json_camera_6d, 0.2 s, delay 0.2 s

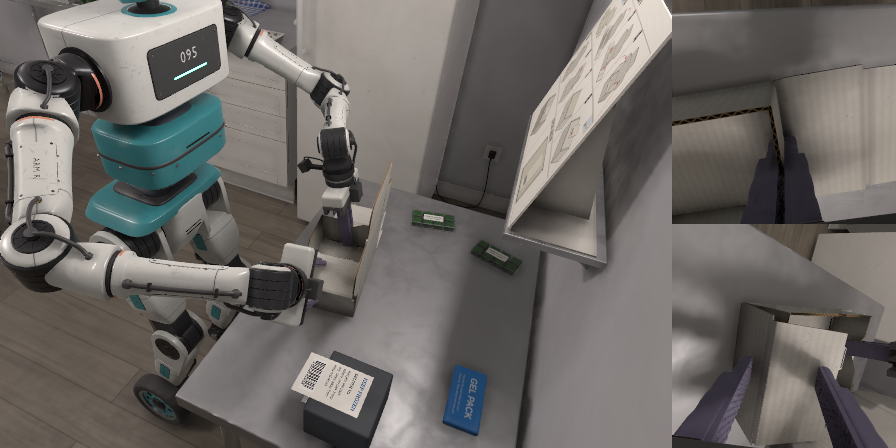R -40 112 880, 20 9 98, 20 -98 4, 63. L 30 38 1090, 13 80 59, 30 -60 74, 2. Base. Camera 741, 5 -77 -64
{"right": {"position": [-0.040, 0.112, 0.880], "rotation": [-0.958, -0.186, 0.217, 0.200, -0.979, 0.044], "gripper": 0.063}, "left": {"position": [0.030, 0.038, 1.090], "rotation": [-0.945, -0.085, 0.316, 0.302, -0.598, 0.742], "gripper": 0.002}, "base": [0.000, 0.000, 0.000]}

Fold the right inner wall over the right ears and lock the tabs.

{"right": {"position": [-0.028, 0.111, 0.901], "rotation": [-0.961, -0.176, 0.214, 0.238, -0.921, 0.310], "gripper": 0.053}, "left": {"position": [0.029, 0.049, 1.101], "rotation": [-0.947, -0.095, 0.308, 0.302, -0.599, 0.742], "gripper": 0.000}, "base": [0.000, 0.000, 0.000]}
